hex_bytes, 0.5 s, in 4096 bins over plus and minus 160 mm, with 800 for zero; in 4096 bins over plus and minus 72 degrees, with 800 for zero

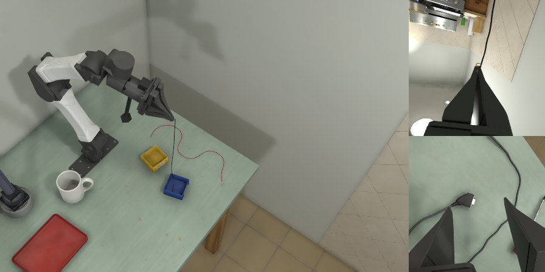R -455 1376 282, 47 84 -29, 23 -43 -88, 75. L -32 1073 788, 89 26 -36, 37 1 93, 2. Camera 1487, 5 83 56, 100 -6 0

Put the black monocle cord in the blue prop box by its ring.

800800800800800800000A6380B8C97FA8DA805FFF
